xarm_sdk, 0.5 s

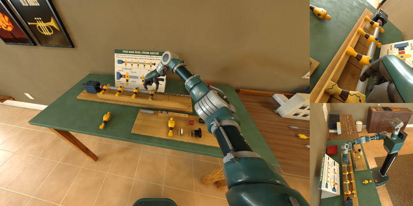R 700 16 116, 0 0 -100, 23 97 0, 30, tips 15 16 124, 15 78 125, 6 44 74, -10 40 66, -21 40 59. Base. Head 0 44. Camera 145 -9 529, 71 0 -70, 0 -100 -1
arm.set_servo_cartesian([699.6, 16.3, 115.7, -180.0, -0.2, 167.0])
arm.set_gripper_position(270)
arm.move_thumb(15.0, 15.6, 124.1)
arm.move_index(15.2, 78.2, 125.1)
arm.move_middle(6.4, 43.8, 73.8)
arm.move_ring(-9.7, 39.9, 66.2)
arm.move_little(-21.3, 39.6, 59.3)
base.move(0.0, 0.0, 0.0)
head.move(-0.1, 44.0)

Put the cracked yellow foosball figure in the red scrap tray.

arm.set_servo_cartesian([703.2, 14.8, 97.4, -180.2, -0.1, 170.0])
arm.set_gripper_position(266)
arm.move_thumb(14.9, 15.7, 124.2)
arm.move_index(15.3, 78.4, 124.9)
arm.move_middle(6.4, 43.9, 74.0)
arm.move_ring(-9.7, 39.8, 66.0)
arm.move_little(-21.1, 39.5, 58.9)
base.move(-0.1, 0.0, 0.0)
